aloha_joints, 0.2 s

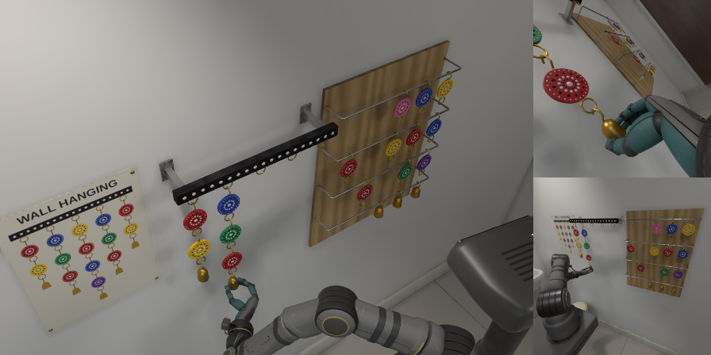R joints -41 67 13 76 78 -95 51, 550 255 951, 100 0 0, 0 -100 1, 25, tips 13 19 105, 18 57 106, 3 57 105. Torso joints 565. Base. Camera -203 653 2167, 60 -40 -69, -55 -84 1
[-0.719, 1.164, 0.220, 1.327, 1.356, -1.658, 0.885, 0.31, 0.013, 0.019, 0.105, 0.018, 0.057, 0.106, 0.003, 0.057, 0.105, 0.565, 0.000, 0.000, 0.000]

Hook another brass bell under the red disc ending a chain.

[-0.722, 1.159, 0.223, 1.343, 1.360, -1.665, 0.895, 0.35, 0.013, 0.018, 0.105, 0.018, 0.057, 0.105, 0.003, 0.058, 0.105, 0.565, 0.000, 0.000, 0.000]
